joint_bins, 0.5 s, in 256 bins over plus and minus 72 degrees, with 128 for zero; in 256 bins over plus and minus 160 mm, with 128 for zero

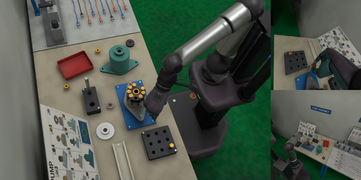R joints -14 -1 3 109 25 40 -42, 443 193 1043, 0 0 -100, 71 71 0, 5, tips 15 34 124, 15 62 125, 6 45 63, -10 42 56, -22 42 51. Torso joints 595. Base. Camera 686 576 2022, -17 -46 -87, -96 28 4

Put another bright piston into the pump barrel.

144 127 108 119 139 154 96 0 128 128 128 128 128 128 128 128 128 128 129 128 128 128 128 128 128 128 128
